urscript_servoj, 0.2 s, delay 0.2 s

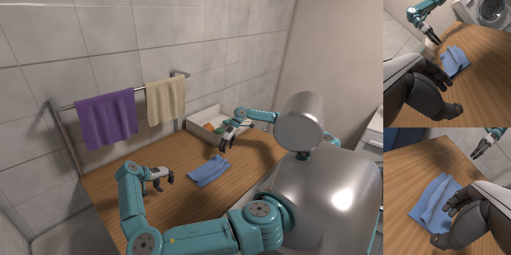R joints 91 48 -72 94 110 -71 -48, 528 -161 87, 0 3 -100, 0 100 3, 46, tips 15 16 124, 21 77 125, 4 78 125. L joints 85 60 -65 85 126 -77 -69, 530 267 103, 1 -23 -97, -3 97 -23, 36, tips 15 -21 124, 21 -72 125, 4 -72 125. Torso joints 186. Base. Camera 4 574 762, 64 -57 -51, -67 -74 -1
servoj([1.5825, 0.8337, -1.2517, 1.6473, 1.9133, -1.2460, -0.8327]) # right
rq_move(132) # right
set_thumb([0.015, 0.016, 0.124]) # right
set_index([0.021, 0.077, 0.125]) # right
set_middle([0.004, 0.078, 0.125]) # right
servoj([1.4826, 1.0515, -1.1308, 1.4774, 2.2010, -1.3510, -1.2058]) # left
rq_move(159) # left
set_thumb([0.015, -0.021, 0.124]) # left
set_index([0.021, -0.072, 0.125]) # left
set_middle([0.004, -0.072, 0.125]) # left
set_torso([0.186])
set_base([0.000, 0.000, 0.0000])

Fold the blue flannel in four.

servoj([1.6143, 0.8604, -1.3033, 1.7620, 1.8289, -1.1275, -0.6039]) # right
servoj([1.4872, 1.0537, -1.1299, 1.4815, 2.2006, -1.3516, -1.1999]) # left
rq_move(158) # left
set_thumb([0.015, -0.020, 0.124]) # left
set_index([0.021, -0.073, 0.125]) # left
set_torso([0.184])
